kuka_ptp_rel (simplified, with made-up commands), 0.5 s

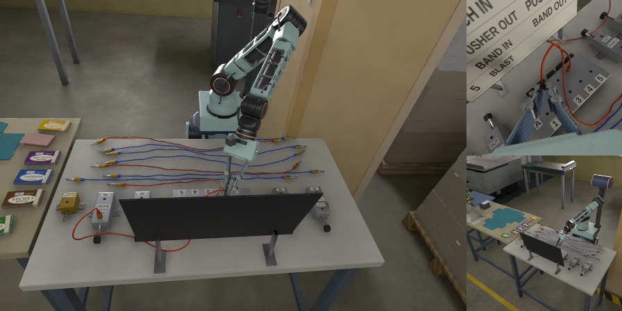R joints -69 37 -78 120 47 25 -7, 565 -31 1050, 51 -28 -81, -48 -88 0, 11. Torso joints 372. Base. Camera 1202 -153 1809, -72 14 -68, 11 99 9

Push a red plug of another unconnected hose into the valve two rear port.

PTP_REL {A1 0.71, A2 2.67, A3 0.86, A4 -0.59, A5 -0.31, A6 0.49, A7 1.23}
GRIP(0.0)
